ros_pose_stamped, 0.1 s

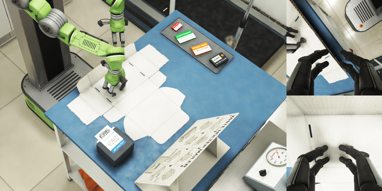R 546 -74 18, 1 0 -100, 3 100 0, 27, tips 18 -23 147, 18 20 147, -18 21 147, -18 -22 147. L 409 85 102, 18 -12 -98, -74 63 -22, 29, tips 18 23 146, 18 -22 147, -18 -22 147, -18 23 146. Base. Camera 1257 -805 1581, -32 43 -84, 73 68 7
right_pose: {position: {x: 0.5456, y: -0.0735, z: 0.0180}, orientation: {x: 0.013, y: 1.000, z: -0.002, w: 0.005}}
right_gripper: {position: 0.0267}
right_thumb: {thumb_x: 0.0182, thumb_y: -0.0230, thumb_z: 0.1471}
right_index: {index_x: 0.0184, index_y: 0.0197, index_z: 0.1466}
right_middle: {middle_x: -0.0184, middle_y: 0.0210, middle_z: 0.1470}
right_ring: {ring_x: -0.0184, ring_y: -0.0215, ring_z: 0.1472}
left_pose: {position: {x: 0.4085, y: 0.0853, z: 0.1024}, orientation: {x: -0.419, y: 0.902, z: -0.093, w: 0.058}}
left_gripper: {position: 0.0291}
left_thumb: {thumb_x: 0.0180, thumb_y: 0.0229, thumb_z: 0.1463}
left_index: {index_x: 0.0184, index_y: -0.0222, index_z: 0.1468}
left_middle: {middle_x: -0.0184, middle_y: -0.0222, middle_z: 0.1468}
left_ring: {ring_x: -0.0184, ring_y: 0.0232, ring_z: 0.1463}
base: {forward: 0.0000, left: 0.0000, turn_left: 0.000}

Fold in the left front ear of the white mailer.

right_pose: {position: {x: 0.5432, y: -0.0738, z: 0.0022}, orientation: {x: 0.017, y: 1.000, z: 0.000, w: 0.000}}
right_gripper: {position: 0.0395}
right_thumb: {thumb_x: 0.0182, thumb_y: -0.0275, thumb_z: 0.1490}
right_index: {index_x: 0.0184, index_y: 0.0276, index_z: 0.1494}
right_middle: {middle_x: -0.0184, middle_y: 0.0243, middle_z: 0.1490}
right_ring: {ring_x: -0.0184, ring_y: -0.0221, ring_z: 0.1480}
left_pose: {position: {x: 0.4032, y: 0.1002, z: 0.0963}, orientation: {x: -0.287, y: 0.954, z: -0.066, w: 0.054}}
left_gripper: {position: 0.0215}
left_thumb: {thumb_x: 0.0180, thumb_y: 0.0189, thumb_z: 0.1463}
left_index: {index_x: 0.0184, index_y: -0.0172, index_z: 0.1468}
left_middle: {middle_x: -0.0184, middle_y: -0.0172, middle_z: 0.1468}
left_ring: {ring_x: -0.0184, ring_y: 0.0192, ring_z: 0.1463}
base: {forward: 0.0001, left: -0.0001, turn_left: 0.000}
